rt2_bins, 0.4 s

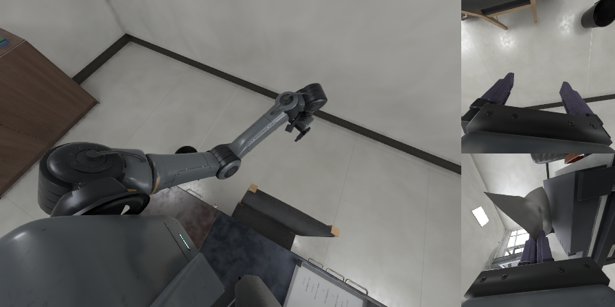R -258 -864 1136, -88 -47 -11, 10 5 -99, 6. L 620 137 1051, 0 0 -100, 0 100 0, 94. Base. Head 50 69. Camera 196 43 1656, 23 28 -93, 76 -65 0

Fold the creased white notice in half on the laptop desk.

0 150 139 179 130 126 128 255 128 128 128 128 128 128 0 128 128 128 128 128
